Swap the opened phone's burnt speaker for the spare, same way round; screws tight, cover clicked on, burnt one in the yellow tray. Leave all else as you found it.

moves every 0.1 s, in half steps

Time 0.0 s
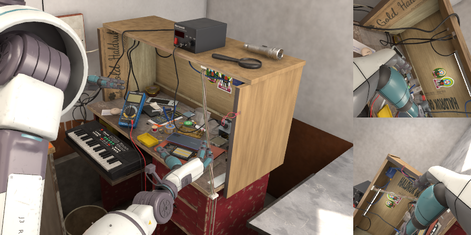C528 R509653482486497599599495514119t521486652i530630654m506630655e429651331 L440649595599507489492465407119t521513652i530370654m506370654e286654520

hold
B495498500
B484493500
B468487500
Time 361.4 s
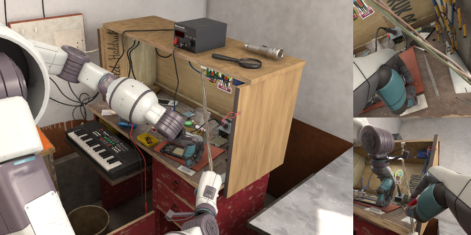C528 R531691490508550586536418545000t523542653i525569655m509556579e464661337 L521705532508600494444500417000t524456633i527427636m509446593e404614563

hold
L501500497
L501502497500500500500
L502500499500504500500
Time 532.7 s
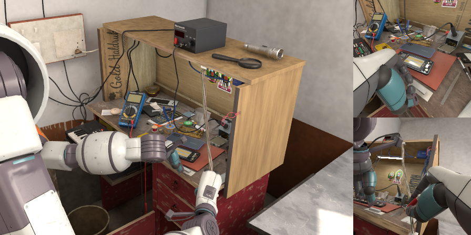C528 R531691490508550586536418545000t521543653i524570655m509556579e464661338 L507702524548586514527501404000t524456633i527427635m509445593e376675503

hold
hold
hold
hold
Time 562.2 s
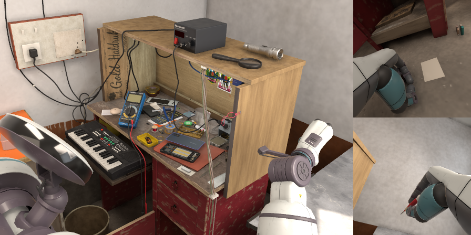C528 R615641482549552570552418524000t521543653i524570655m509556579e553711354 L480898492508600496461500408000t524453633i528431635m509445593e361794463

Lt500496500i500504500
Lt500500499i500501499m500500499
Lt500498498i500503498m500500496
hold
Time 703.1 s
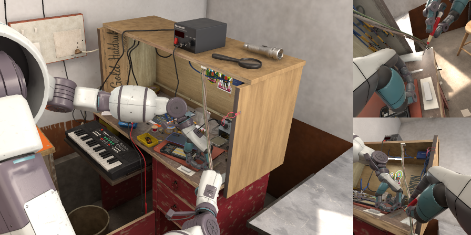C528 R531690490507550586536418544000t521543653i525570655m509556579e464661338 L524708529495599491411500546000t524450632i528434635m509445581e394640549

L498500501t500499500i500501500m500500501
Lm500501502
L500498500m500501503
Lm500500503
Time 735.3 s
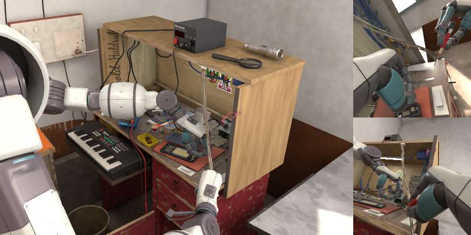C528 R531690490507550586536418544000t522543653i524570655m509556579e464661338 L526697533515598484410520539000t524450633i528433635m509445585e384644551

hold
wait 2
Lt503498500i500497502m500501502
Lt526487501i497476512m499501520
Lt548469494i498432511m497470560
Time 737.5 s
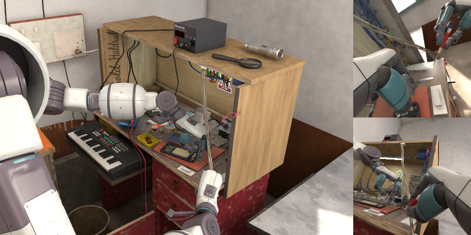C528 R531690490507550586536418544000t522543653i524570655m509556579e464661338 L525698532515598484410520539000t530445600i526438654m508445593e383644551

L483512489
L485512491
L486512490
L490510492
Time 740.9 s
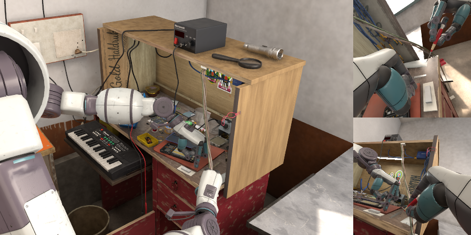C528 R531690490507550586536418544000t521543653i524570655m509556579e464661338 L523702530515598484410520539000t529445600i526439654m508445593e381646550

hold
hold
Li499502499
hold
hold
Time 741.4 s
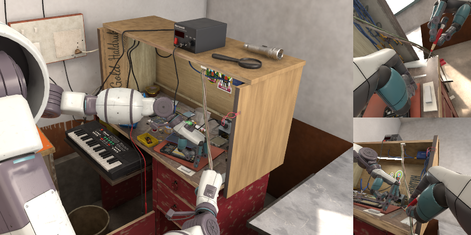C528 R531690490507550586536418544000t521543653i524570655m509556579e464661338 L523702530515598484410520539000t529445600i526441653m508445593e381646550

hold
Li500499500
hold
Li500501500
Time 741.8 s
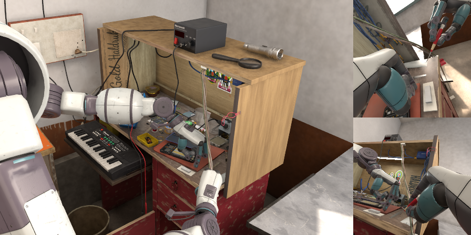C528 R531690490507550586536418544000t521543653i524570655m509556579e464661338 L523702530515598484410520539000t529445600i526441653m508445593e381646550

Li500502500
Li500501500
Li500499500
hold
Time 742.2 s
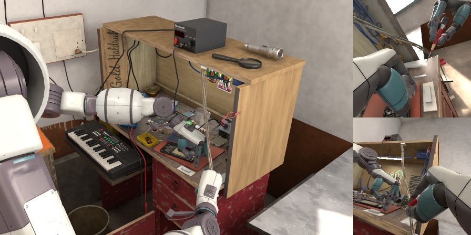C528 R531690490507550586536418544000t521543653i524570655m509556579e464661338 L523702530515598484410520539000t529446600i526440654m508445593e381646550

hold
L500502500i500499500
hold
hold
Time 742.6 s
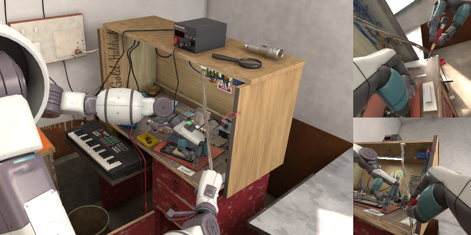C528 R531690490507550586536418544000t521543653i524570655m509556579e464661338 L523703530515598484410520539000t529446600i526441653m508445593e381647549

hold
Li499498501
hold
hold
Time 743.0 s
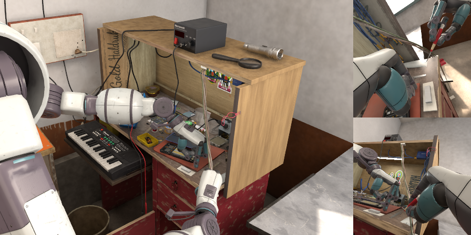C528 R531690490507550586536418544000t521543653i524570655m509556579e464661338 L523703530515598484410520539000t529446600i526440654m508445593e381647549

Li500499500
hold
L501500502
hold
L501500502i499498501
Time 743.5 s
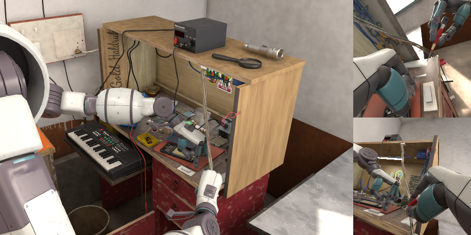C528 R531690490507550586536418544000t521543653i524570655m509556579e464661338 L523703530515598484410520539000t529446600i526441654m508445593e381646549

hold
hold
hold
Li500501500
hold
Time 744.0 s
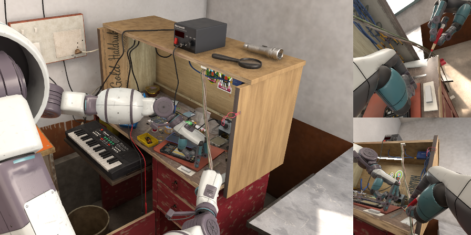C528 R531690490507550586536418544000t521543653i524570655m509556579e464661338 L523703530515598484410520539000t529445600i526439654m508445593e381646549

hold
L501500502i500501500
L502500503
hold
hold
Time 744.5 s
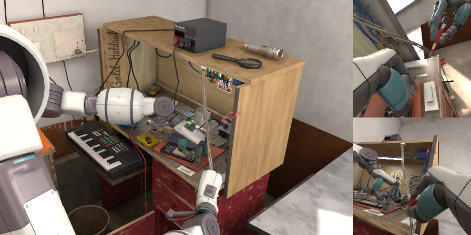C528 R531690490507550586536418544000t521543653i524570655m509556579e464661338 L523703530515598484410520539000t529445600i526440654m508445593e381646549

Rt503509498 Li500501500
hold
Li500501500
hold
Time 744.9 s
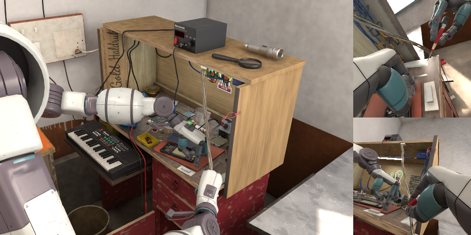C528 R531690490507550586536418544000t522543653i524570655m509556579e464661338 L523703530515598484410520539000t529446600i526440654m508445593e381646549

hold
hold
hold
hold
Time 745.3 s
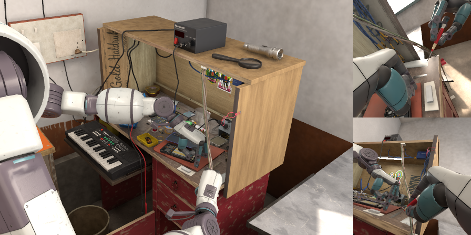C528 R531690490507550586536418544000t522543653i524570655m509556579e464661338 L523703530515598484410520539000t529445600i526441653m508445593e381646549

L501500502
hold
hold
hold
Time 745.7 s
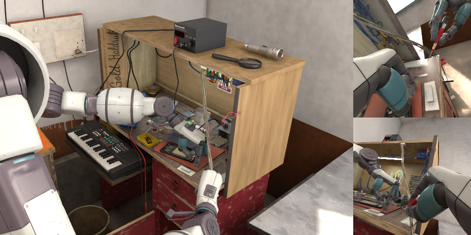C528 R531690490507550586536418544000t522543653i524570655m509556579e464661338 L523703531515598484410520539000t529445600i526441653m508445593e381646549

hold
hold
Le499496506
L500498500
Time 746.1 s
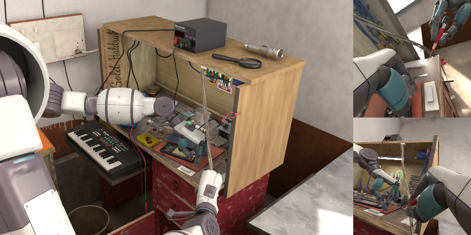C528 R531690490507550586536418544000t522543653i524570655m509556579e464661338 L523703530515598484410520539000t529445600i526441653m508445593e381646550

L500496500
L500494500499500498500
L503492505
L505492511
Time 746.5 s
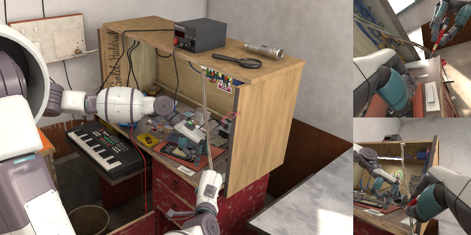C528 R531690490507550586536418544000t522543653i524570655m509556579e464661338 L523701531516597484410521539000t529445600i526441653m508445593e381646550

L507490515
L505492516
Rt501509497 L505494511
hold
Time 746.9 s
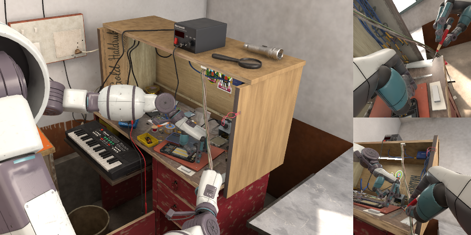C528 R531690490507550586536418544000t522543653i524570655m509556579e464661338 L525700533516597484410521539000t529445600i526441653m508445593e382644551

hold
hold
L498502489
L493504478
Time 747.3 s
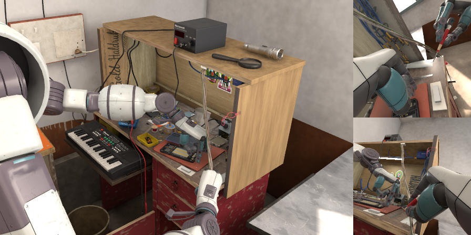C528 R531690490507550586536418544000t522543653i524570655m509556579e464661338 L525700533516597484410521539000t529445600i526441653m508445593e382645551

L491506472
L491506475
L494508480
L498510489
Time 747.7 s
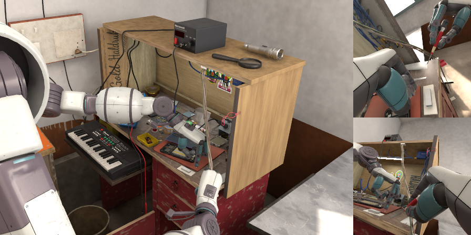C528 R531690490507550586536418544000t522543653i524570655m509556579e464661338 L523701528516597484410521539000t529445600i526441653m508445593e380646550

L499506496
L499504498
L500506500
hold
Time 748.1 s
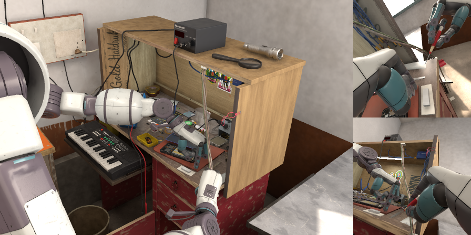C528 R531690490507550586536418544000t522543653i524570655m509556579e464661338 L523702528516597484410521539000t529445600i526441653m508445593e380647550

L500502500
hold
hold
L500502500
hold
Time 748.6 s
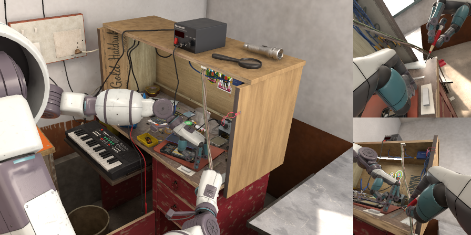C528 R531690490507550586536418544000t522543653i524570655m509556579e464661338 L523703528516597484410521539000t529445600i526441653m508445593e380647549

hold
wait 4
L500502500
hold
hold
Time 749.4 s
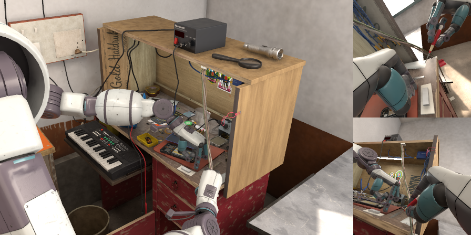C528 R531690490507550586536418544000t522543653i524570655m509556579e464661338 L523703528516597484410521539000t529445600i526441653m508445593e380647549

hold
hold
hold
hold
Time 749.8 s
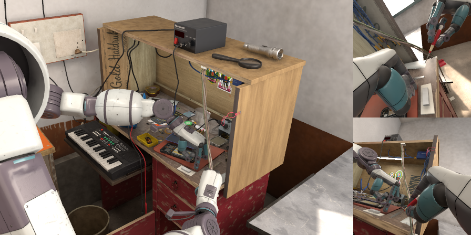C528 R531690490507550586536418544000t522543653i524570655m509556579e464661338 L523703528516597484410521539000t529445600i526441653m508445593e380647549

hold
hold
hold
Li500501500
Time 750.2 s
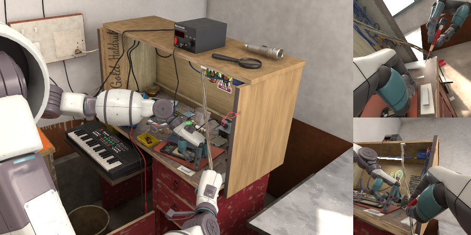C528 R531690490507550586536418544000t522543653i524570655m509556579e464661338 L523703528516597484410521539000t529445600i526441653m508445593e380647549

hold
Li500500499
hold
hold
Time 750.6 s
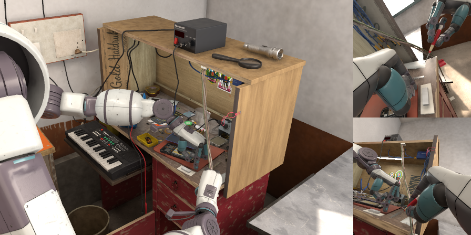C528 R531690490507550586536418544000t522543653i524570655m509556579e464661338 L523703528516597484410521539000t529446600i526441653m508445593e380647549

L498500501496496493500i500498501
Rt500509498 L497500502490492485500
L492502503488492482500i500499500
L494500502488492482500
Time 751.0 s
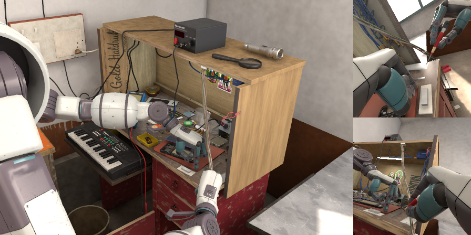C528 R531690490507550586536418544000t521543653i524570655m509556579e464661338 L523703528526594479411532534000t529446600i526440654m508445593e376650548

L498500501
L500502500497498495500
hold
hold
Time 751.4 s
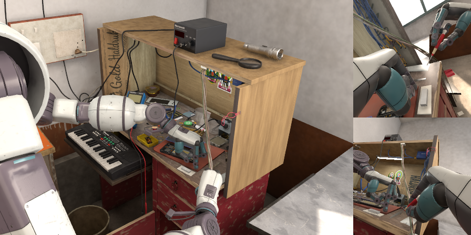C528 R531690490507550586536418544000t521543653i524570655m509556579e464661338 L523703528529593477412536531000t529446600i526441653m508445593e373652546

hold
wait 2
L500502500
hold
hold
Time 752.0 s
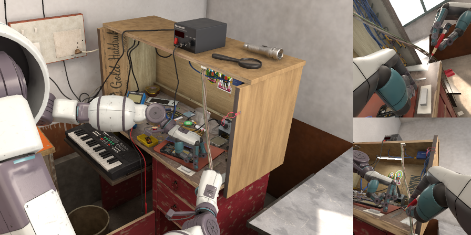C528 R531690490507550586536418544000t521543653i524570655m509556579e464661338 L523703528529593477412536531000t529446600i526441653m508445593e373652546

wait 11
L500502500
hold
hold
Rt502509497 Li499498501
hold
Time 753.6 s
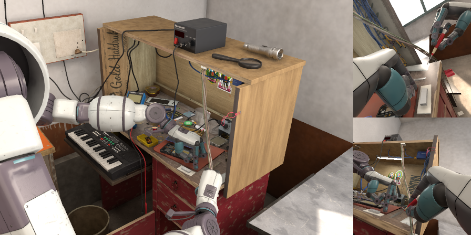C528 R531690490507550586536418544000t521543653i524570655m509556579e464661338 L523703528529593477412536531000t529446600i526441653m508445593e373653546

hold
L503500501i500499500
hold
hold
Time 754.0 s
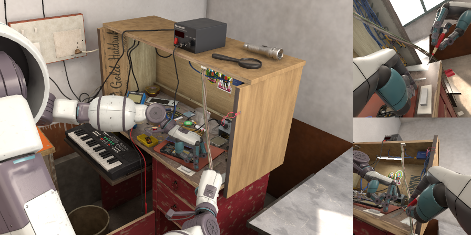C528 R531690490507550586536418544000t521543653i524570655m509556579e464661338 L523703528529593477412536531000t529446600i526440654m508445593e374652546

L501500502
L501500504
L501500504
L501500504
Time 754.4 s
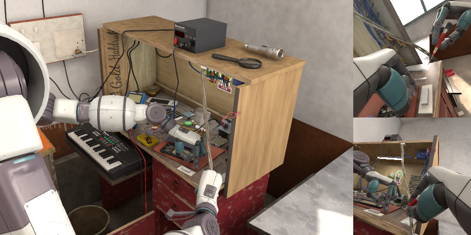C528 R531690490507550586536418544000t521543653i524570655m509556579e464661338 L523703528529593477412536531000t529446600i526441653m508445593e374652546

hold
L501498504
hold
hold
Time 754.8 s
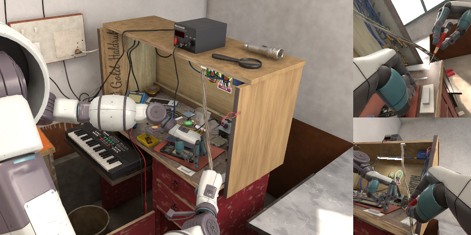C528 R531690490507550586536418544000t521543653i524570655m509556579e464661338 L523703529529593477412536531000t529446600i526441653m508445593e374652546

L501500502
L502498503
L501498504
hold
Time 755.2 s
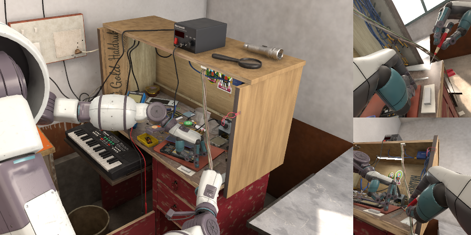C528 R531690490507550586536418544000t521543653i524570655m509556579e464661338 L523703530529593477412536531000t529446600i526441653m508445593e374652546

L499500503
L501500504
hold
L501500504
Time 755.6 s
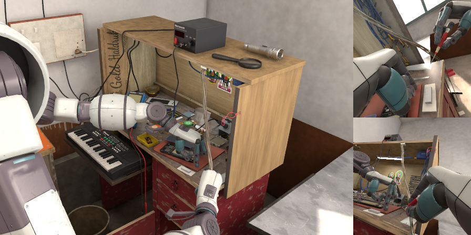C528 R531690490507550586536418544000t521543653i524570655m509556579e464661338 L523703530529593477412536531000t529446600i526441653m508445593e374652546

hold
hold
hold
hold
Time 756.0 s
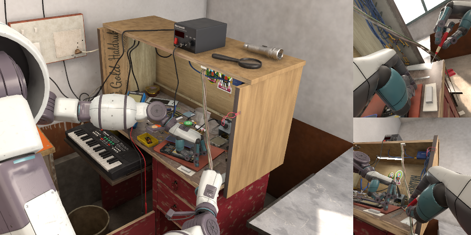C528 R531690490507550586536418544000t521543653i524570655m509556579e464661338 L523703531529593477412536531000t529446600i526441653m508445593e374652546

hold
hold
hold
hold
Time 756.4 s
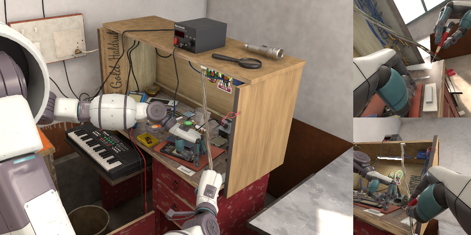C528 R531690490507550586536418544000t521543653i524570655m509556579e464661338 L523703531529593477412536531000t529446600i526441653m508445593e374652546

hold
L501498502
hold
L500496500
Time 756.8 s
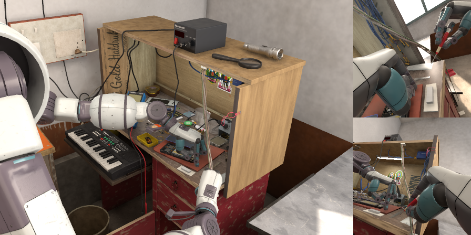C528 R531690490507550586536418544000t521543653i524570655m509556579e464661338 L523702531529593477412536531000t529446600i526441653m508445593e374652546

L499494498
L500492500
L503492508
L505492516
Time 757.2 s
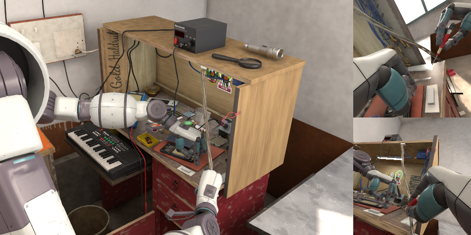C528 R531690490507550586536418544000t521543653i524570655m509556579e464661338 L524701532529593477412536531000t529446600i526441653m508445593e374651547

L509492521
L509494518
L505496511
hold
